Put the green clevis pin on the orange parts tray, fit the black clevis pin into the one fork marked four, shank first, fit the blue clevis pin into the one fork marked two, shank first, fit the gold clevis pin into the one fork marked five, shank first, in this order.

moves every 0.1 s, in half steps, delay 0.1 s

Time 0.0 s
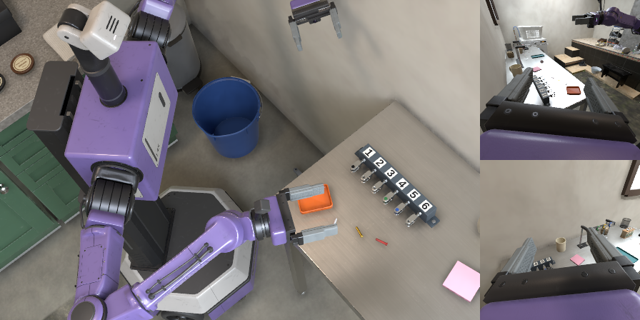C561 R500829395598507521522484404094e375837341 L500852519516507401403518486094e414832602

hold
R503506503501500502500
R509516510499498504500
R520534522499498511500e524476504
R532558535497496519500e540456510
R544582548497494528500
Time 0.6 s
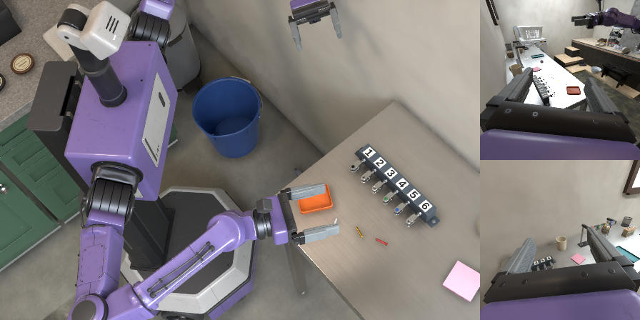C561 R501830395597508521522484404094e376835341 L500852519516507401403518486094e414832602

R555600560494494533488
R559612567495492536500
R563620572494492539460
R563624572494492541460
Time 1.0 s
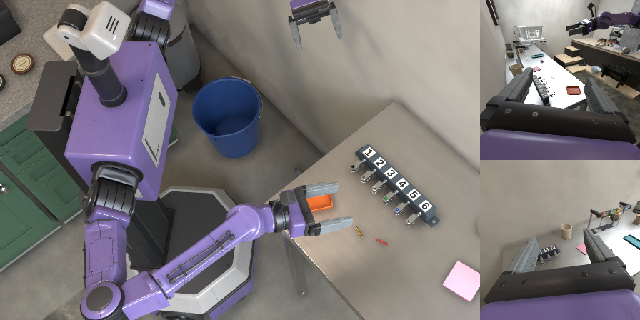C561 R509845404594525524528486405082e387825345 L500852519516507401403518486094e414832602

R565624574494492541477
R564624572494494539500
R563624574494494539500
R563624572494494539500
